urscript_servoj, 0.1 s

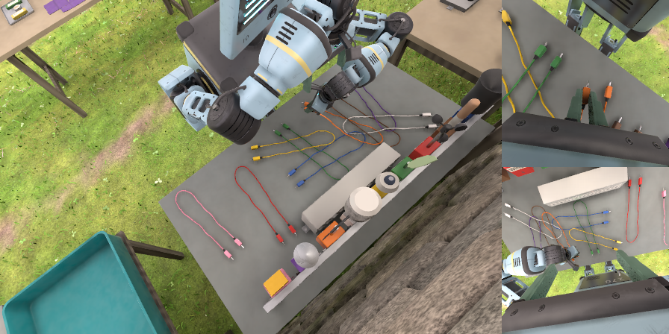R joints 145 1 -66 81 118 -115 92, 363 43 434, 0 0 -100, 0 -100 0, 110. L joints 96 50 -86 138 101 -81 -69, 232 136 69, -45 -21 -87, -43 91 0, 13. Torso joints 413. Base. Camera 680 -348 972, -40 14 -90, 61 78 -16
servoj([2.5264, 0.0155, -1.1581, 1.4098, 2.0518, -2.0153, 1.6116]) # right
rq_move(0) # right
servoj([1.6722, 0.8662, -1.4945, 2.4148, 1.7621, -1.4115, -1.1975]) # left
rq_move(226) # left
set_torso([0.413])
set_base([0.000, 0.000, 0.0000])

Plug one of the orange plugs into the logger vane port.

servoj([2.5220, 0.0163, -1.1601, 1.4126, 2.0506, -2.0128, 1.6118]) # right
servoj([1.7251, 0.8915, -1.4532, 2.3842, 1.8061, -1.3460, -1.0303]) # left
rq_move(255) # left
set_torso([0.415])
set_base([0.000, 0.000, -0.0001])
